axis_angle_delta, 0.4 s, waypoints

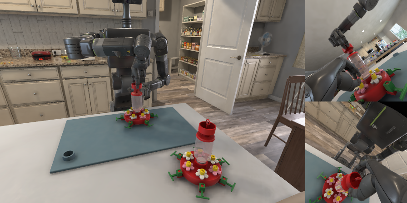R 379 -26 215, 0 0 -100, -100 7 0, 44, tips 15 16 124, 24 75 126, 6 75 125, -10 43 56, -22 42 51. L 340 4 83, 79 -25 -56, -54 16 -83, 3, tips 15 -38 124, 24 -56 125, 6 -56 125, -10 -40 66, -21 -39 59. Base. Camera 1160 -195 462, -87 29 -39, 31 95 2

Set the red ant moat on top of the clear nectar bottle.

right position: -0.1 0.0 -0.7; gripper: 3.0; thumb: 0.1 1.7 -0.3; index: -0.1 -0.8 -0.1; middle: 0.0 -1.0 -0.2; ring: 0.0 0.0 0.0; little: 0.0 0.0 0.0
left position: 0.0 0.0 -0.2; rotation: 0.69 0.70 0.19 0.4; gripper: 1.7; thumb: -0.3 1.3 0.2; index: 0.0 0.0 0.0; middle: 0.0 0.0 -0.1; ring: 0.0 0.0 -0.1; little: 0.0 0.0 -0.1
base: 0.0 0.0 0.0
